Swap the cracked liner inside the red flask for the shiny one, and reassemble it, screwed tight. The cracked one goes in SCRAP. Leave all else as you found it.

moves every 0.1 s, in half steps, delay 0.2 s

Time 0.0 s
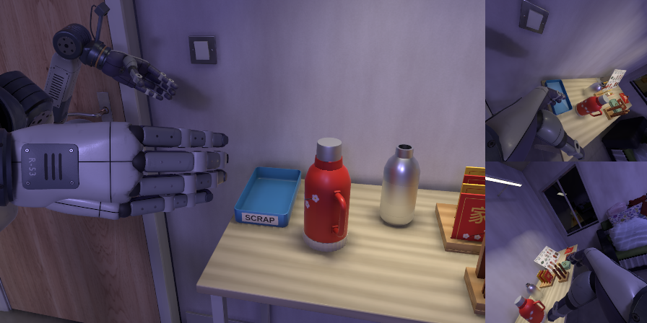C525 R480539346544535583589488457096t515488623i521606624m504606625r487607622l472604602e397583270 L446563497568543441452466419096t515512623i521394624m504394625r487393622l472396602e359606510

hold
Re493488492
Re484470480
Re477456474
Re472450470
R501498497501500502500e476452475
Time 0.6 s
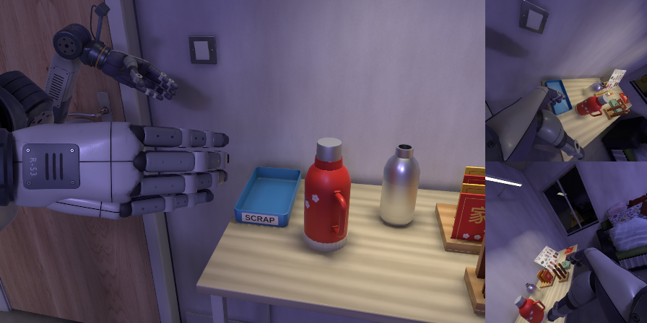C525 R480539346544535583589488457096t515488623i521606624m504606625r487607622l472604602e396580268 L446563497568543441452466419096t515512623i521394624m504394625r487393622l472396602e359606510

R511498485508500510500e486466486
R523496470517498521500
R533490453528496534500
R535480440537494541500
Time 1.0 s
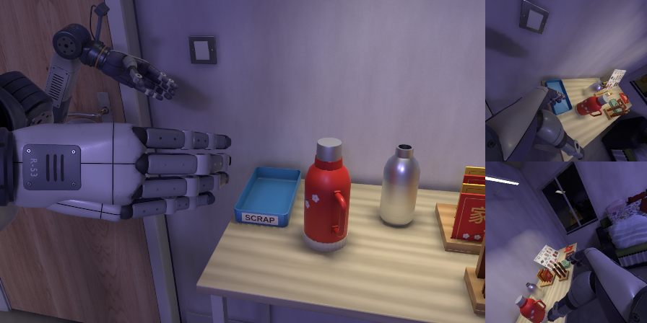C525 R481538344543534584590494457096t515488623i521606624m504606625r487607622l472604602e391571264 L446563497568543441452466419096t515512623i521394624m504394625r487393622l472396602e359606510

R530470437544492541500
R521462438547492538500
R516456440548492535500
R511454444549490533500
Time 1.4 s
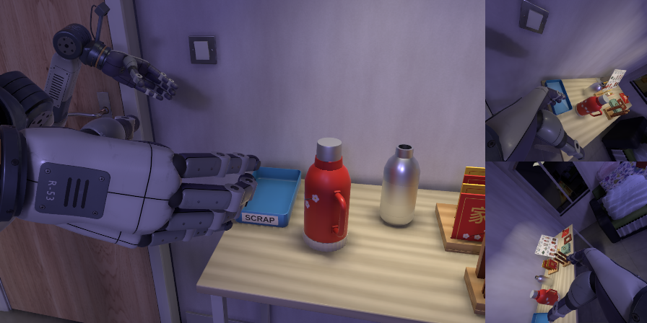C525 R487533333531520593589530464096t515488623i521606624m504606625r487607622l472604602e393569264 L446563497568543441452466419096t515512623i521394624m504394625r487393622l472396602e359606510

R509456450551490532500
R507460457553488531500
R507466463553488531500
R509476473550486530500
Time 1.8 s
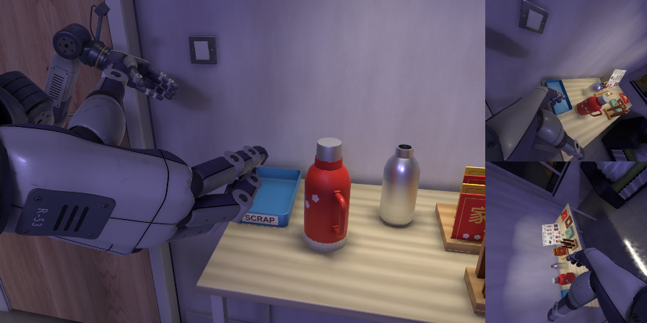C525 R489523322523492597579559486096t515488623i521606624m504606625r487607622l472604602e396568265 L446563497568543441452466419096t515512623i521394624m504394625r487393622l472396602e359606510

R514490486549486533500
R517504500548484535500
R522520517545486539500
R525532531544486541500
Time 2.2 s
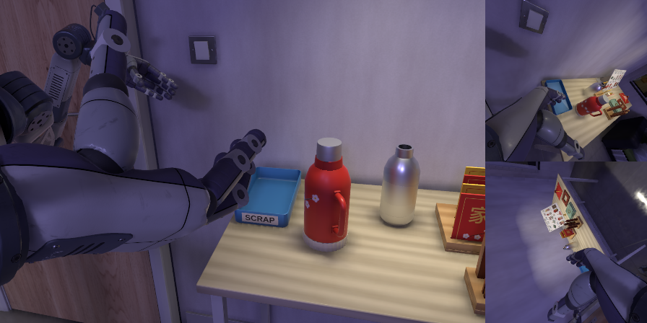C525 R491518317518463591563575518096t515488623i521606624m504606625r487607622l472604602e401569268 L446563497568543441452466419096t515512623i521394624m504394625r487393622l472396602e359606510

R524542546540488543500
R524548557539492545500
R523542560539496547500
R519530557541500546500
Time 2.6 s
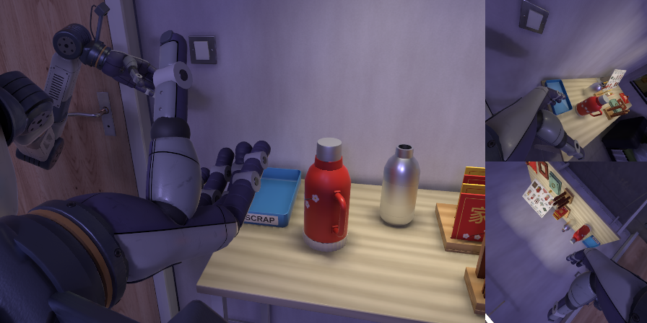C525 R496524323525444579537581546096t515488623i521606624m504606625r487607622l472604602e405575272 L446563497568543441452466419096t515512623i521394624m504394625r487393622l472396602e359606510

R517518549542504544500
R512506538539506541500
R508500521525506527500 Le525514499
Le551526500
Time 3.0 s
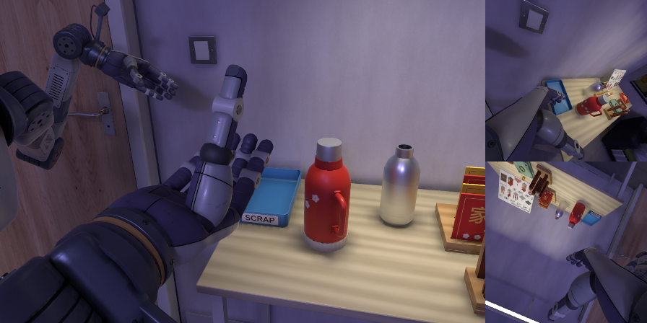C525 R501529334545434560512571569096t515488623i521606624m504606625r487607622l472604602e405582275 L446563497568543441452466419096t515512623i521394624m504394625r487393622l472396602e359606510

Le566530499
Le568526498
R500500500 Le567524496
Le569520495
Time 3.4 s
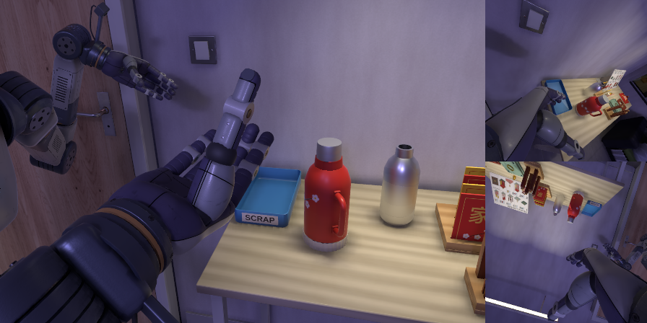C525 R502529335552434554508567574096t515488623i521606624m504606625r487607622l472604602e404583275 L446563497568543441452466419096t515512623i521394624m504394625r487393622l472396602e367610510

Le569518495
R503494503512504510500 L515502499503502501500e551510498
R508484505531508525500 L535504497506504500500e527500503
R508476503545512534500 L562506494508508499500
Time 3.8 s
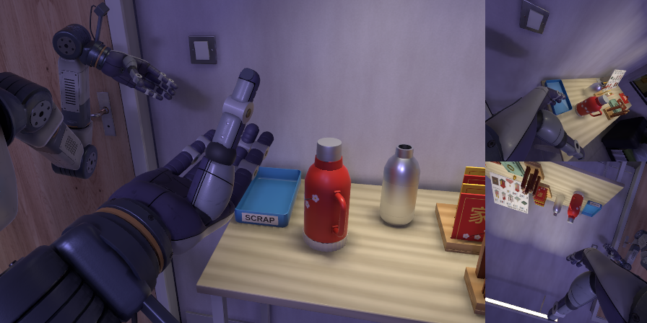C525 R502529335552434554508567574096t515488623i521606624m504606625r487607622l472604602e404583275 L446563497568543441452466419096t515512623i521394624m504394625r487393622l472396602e381614509

R507474497548514535500 L581510488510508498500
R508470488550514535500 L598514476511508500500
R507472480551514532500 L604520465511508500500
R506472476553512531500 L601524451508508499500
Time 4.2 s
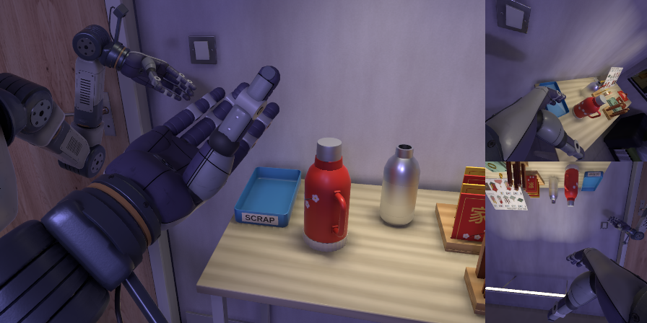C525 R504524335569435532502546589096t515488623i521606624m504606625r487607622l472604602e402583273 L457564496566546440448471420096t515512623i521394624m504394625r487393622l472396602e386613511

R505474474553512531500 L595528440507506497500
R505476473552512529500 L588530432506504498500
R504482471553510527500 L583532426506504498500
R505488473553510527500 L578534419506504498500e542452527
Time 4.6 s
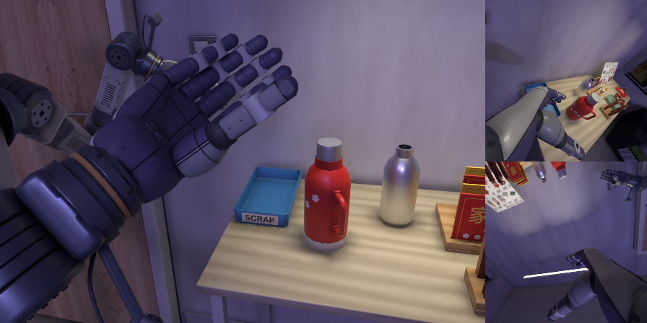C525 R506519328586448500505508600096t515488623i521606624m504606625r487607622l472604602e399575268 L480570485562550440443476421096t515512623i521394624m504394625r487393622l472396602e391609515

R507492474554508529500e487446488 L570534414504504500500e548444531
R505496474556508528500e493460494 L561536406504504500500
R505502479555508526500e499474498 L550536402504504499500
R504506483552508523500e502478499 L537536405504504499500
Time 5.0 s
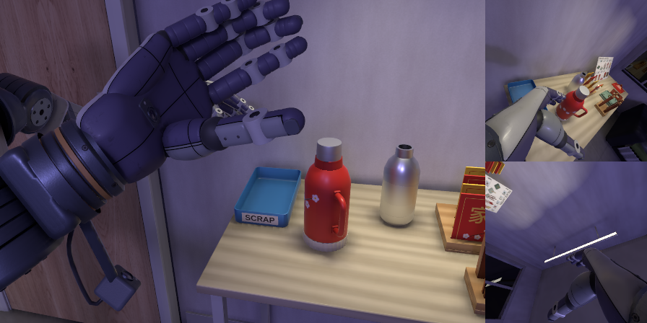C525 R508517322593471478514472595096t515488623i521606624m504606625r487607622l472604602e395561264 L495577469560552440440479422096t515512623i521394624m504394625r487393622l472396602e400600520

R504510488544506520500 L526532415e567436509
R503510492541504519500 L520530424502502499500e570482482
R502514495544504520500 L519532420502502499500e576548446
R504520499549506522500 L518536406504504500500e582590413
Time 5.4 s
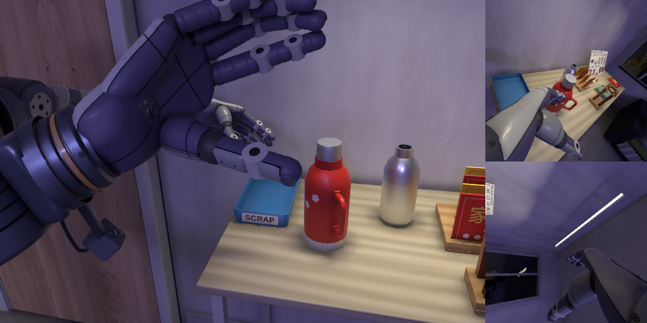C525 R509519318594496468525444579096t515488623i521606624m504606625r487607622l472604602e395557264 L503584450559554440439482423096t515512623i521394624m504394625r487393622l472396602e413585524

R505528502553506522500 L512538391504506500500
R505534507554506524500 L504538387506506500500
R503538514556508524500 L492538390506506500500
R502542521554510524500 L482536391506506500500
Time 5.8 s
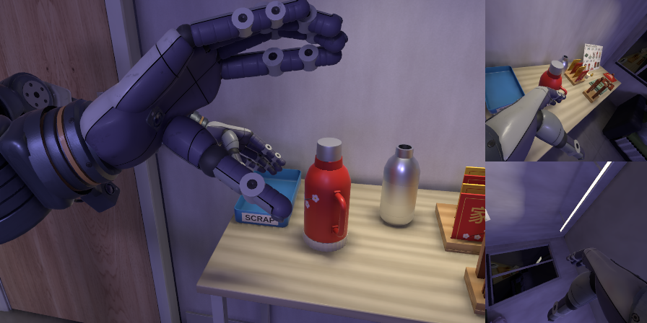C525 R509524318592519467536427558096t515488623i521606624m504606625r487607622l472604602e398557265 L506590434558555440437484424096t515512623i521394624m504394625r487393622l472396602e429598509

R502548527554510524500 L474536392506506500500e537544411
R501550532554510524500 L472536393506508500500e531536413
R500558539555512526500 L465534396508508499500e525532413
R497562542553516527500 L458534400508508499500e519530414
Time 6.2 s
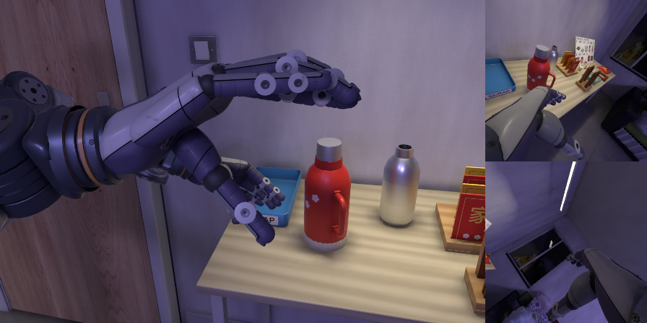C525 R509535323584549476554418520096t515488623i521606624m504606625r487607622l472604602e404560269 L502598409556558440433488426096t515512623i521394624m504394625r487393622l472396602e439610489

R493566550552518525500 L447530407511510500500e514526420
R490568553550522526500e544518543 L443528412513512499500e509520424
R485574557549526526500e546516547 L450526420513512499500e508514431
R478576555544530526500e545522551 L465524430513512499500e508508441
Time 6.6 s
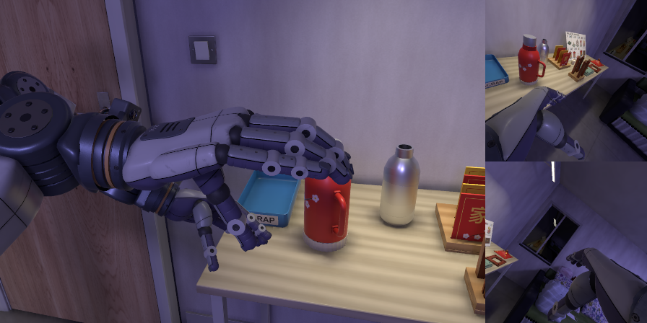C525 R508547331572568489567427488096t515488623i521606624m504606625r487607622l472604602e412566276 L494604391553561441430493429096t515512623i521394624m504394625r487393622l472396602e444616472

R478568549536528523500e538528550 L479520444509510501500e506504455
R478554538528526517500 L488514457506508500500
R486532520514516510500 L495508476
R492514507506508504500
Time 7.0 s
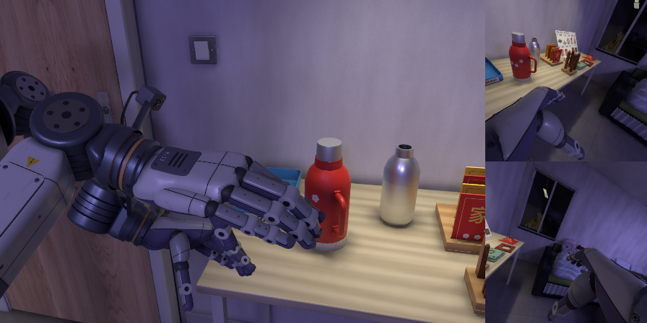C525 R503564343557582501572450452096t515488623i521606624m504606625r487607622l472604602e421570286 L486610375548566443424499435096t515512623i521394624m504394625r487393622l472396602e445618459

R498500501 L499500498
hold
hold
hold
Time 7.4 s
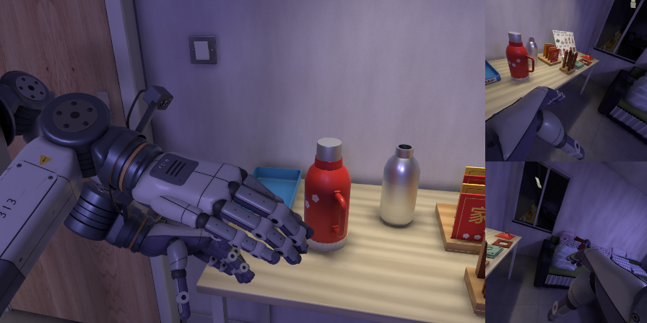C525 R502567345555584502571455445096t515488623i521606624m504606625r487607622l472604602e423573290 L486610373548567443423500436096t515512623i521394624m504394625r487393622l472396602e446618457

hold
B500505503
B500514510
B499527519
L503502507500500500500 B499540527
L502500510 B501551533
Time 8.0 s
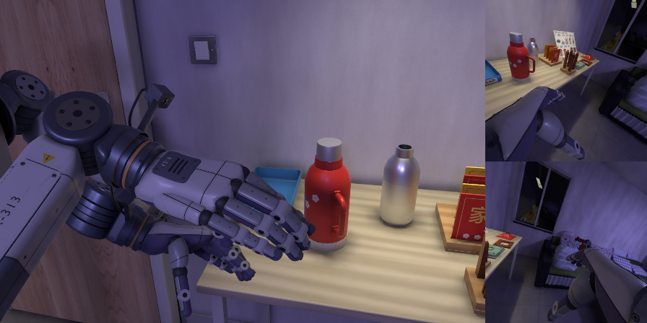C525 R502567346555584502571455446096t515488623i521606624m504606625r487607622l472604602e425573293 L486610374548567443423500436096t515512623i521394624m504394625r487393622l472396602e446618460

B502558538
B503564543
B505567545
B508566545
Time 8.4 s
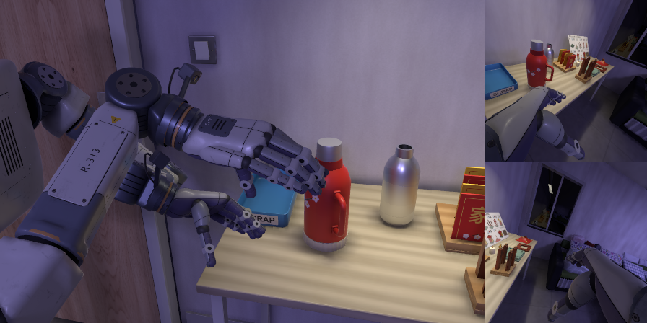C525 R511566376554584506575455452096t515488623i521606624m504606625r487607622l472604602e440573318 L492610402553567447429500430096t515512623i521394624m504394625r487393622l472396602e445618486

B510563543
B511559541
B511551535
B510543530
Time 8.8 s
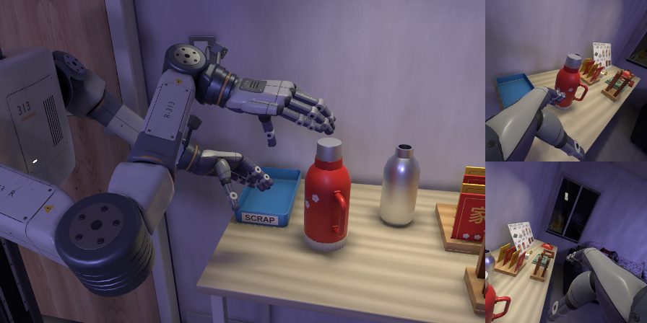C525 R523567428553584514581455463096t515488623i521606624m504606625r487607622l472604602e460573356 L501611452560567455440500420096t515512623i521394624m504394625r487393622l472396602e443618524

B508532522
B506519514
hold
hold
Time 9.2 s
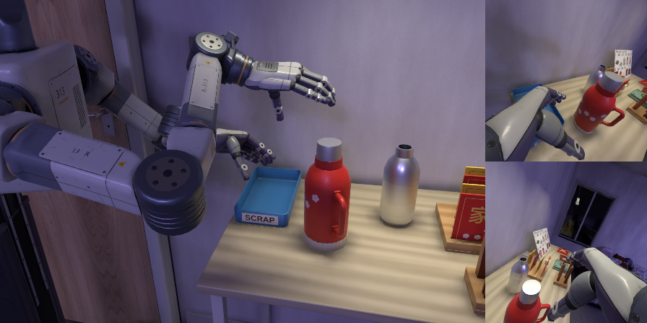C525 R529567459551584518584455470096t515488623i521606624m504606625r487607622l472604602e472572383 L505611480563567460447500415096t515512623i521394624m504394625r487393622l472396602e441618549

hold
hold
hold
hold
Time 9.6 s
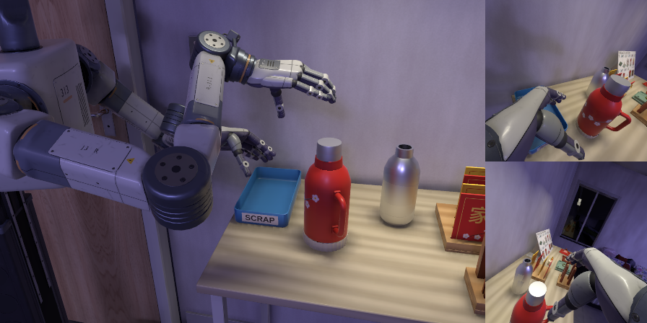C525 R530567463551584519585455471096t515488623i521606624m504606625r487607622l472604602e474572386 L506611484564567461448500415096t515512623i521394624m504394625r487393622l472396602e440618551

hold
hold
hold
hold
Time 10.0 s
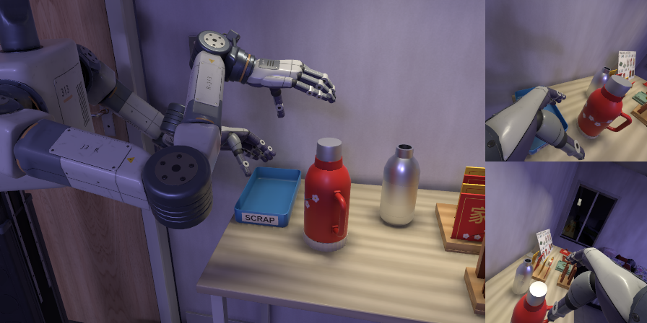C525 R530567464551584519585455471096t515488623i521606624m504606625r487607622l472604602e474573386 L506611485564567461448500415096t515512623i521394624m504394625r487393622l472396602e440618551

R503502501501502502500 L503502501
R510512505503510507500 L511514496499500496500
R519522510505520513500 L519528488498498490500
R527530513506528517500 L532546483495498482500
